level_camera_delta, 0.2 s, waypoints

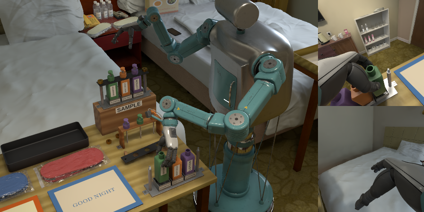R -205 916 1924, -40 76 -51, -79 0 61, 96, tips 15 -12 123, 21 106 124, 4 106 125. L -1 1076 1195, -37 91 -20, -48 0 88, 41, tips 15 -18 124, 24 -74 125, 6 -74 125. Base. Camera 1220, -1 56 83, 100 1 0

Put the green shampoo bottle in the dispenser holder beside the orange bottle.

R500500500 L499514499500499500485t501479495i499510498m500510497 B500500500
